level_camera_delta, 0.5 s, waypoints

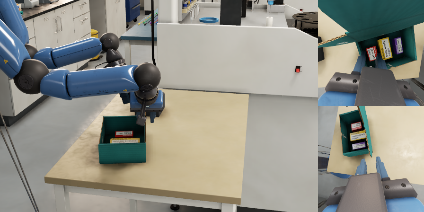R -46 541 1279, -5 79 61, 100 2 5, 29. L -120 587 1569, 30 93 -21, -39 -8 -92, 30. Base. Camera 746, 0 37 93, 100 1 0

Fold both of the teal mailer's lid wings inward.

R500500500500500500500 L512460612487565488500
